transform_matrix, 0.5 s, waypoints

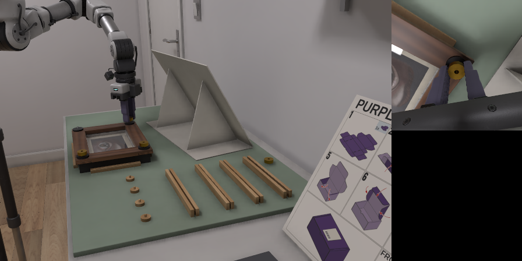R 575 -76 76, 0 0 -100, 70 71 0, 23. Base. Camera 409 -1378 456, 28 91 -32, 95 -30 -4
matrix: -0.715 0.699 0.003 0.575 0.699 0.715 0.003 -0.076 0.000 0.005 -1.000 0.076; gripper: 0.023
base: 0.000 0.000 0.000

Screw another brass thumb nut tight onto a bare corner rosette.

matrix: 0.256 0.967 0.004 0.576 0.967 -0.256 -0.002 -0.076 -0.001 0.005 -1.000 0.074; gripper: 0.000
